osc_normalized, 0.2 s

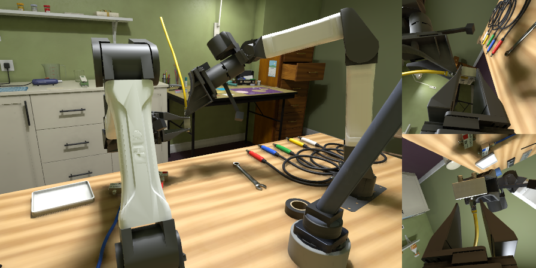R 429 -11 184, 34 79 -51, -86 48 19, 39. L 400 22 159, -6 -100 -1, -18 2 -98, 27. Camera -194 421 363, 76 -58 -31, -60 -80 2

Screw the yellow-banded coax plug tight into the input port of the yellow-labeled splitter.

[0.027, 0.029, 0.018, 0.063, -0.045, 0.387, -0.02, 0.000, 0.000, 0.000, 0.000, 0.000, 0.000, 0.55]
